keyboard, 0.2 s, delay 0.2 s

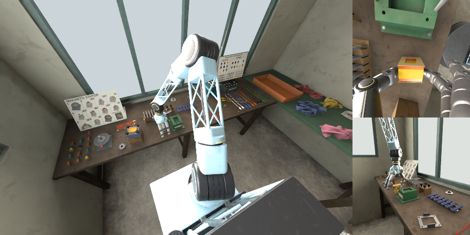R -130 853 628, 0 100 0, 45 0 -89, 56, tips 0 -42 176, 30 96 176, 0 37 178, -30 98 175. Camera 925, 0 76 65, 100 0 0

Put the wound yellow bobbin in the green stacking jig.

> a1 r41 x15
